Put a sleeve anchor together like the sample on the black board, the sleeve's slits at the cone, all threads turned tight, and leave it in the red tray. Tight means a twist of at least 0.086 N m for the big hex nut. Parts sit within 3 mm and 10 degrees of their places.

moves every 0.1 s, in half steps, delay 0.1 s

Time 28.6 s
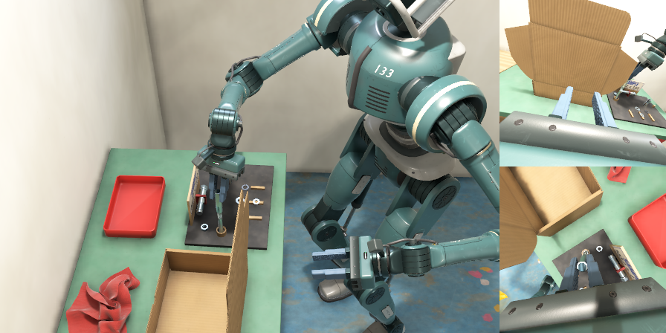C547 R476816518488596474409500542016e494789602 L531803459403521509509500600037e656801478

R500504500
hold
hold
R500512500
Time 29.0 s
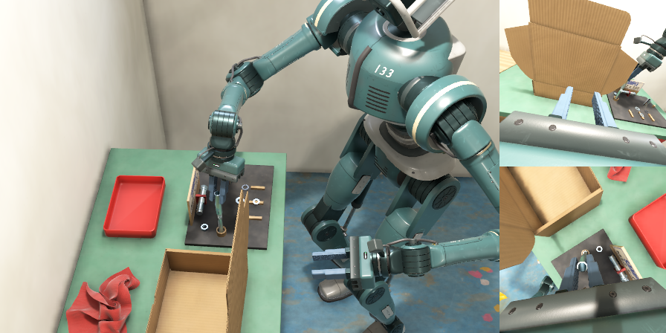C547 R475817518488596474409500542016e494789602 L531803459403521509510500600037e656801478

R500530500
R500548500
R500560500
R500562500e517530507
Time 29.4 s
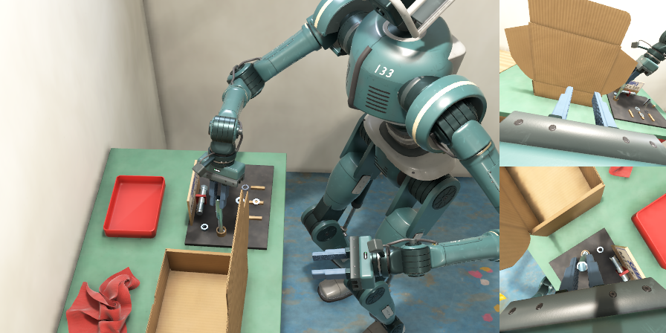C547 R475823517488596474409500542016e495792603 L531803459403521509509500600037e656801478

R501558502
R502544499
R500528500
R500512500
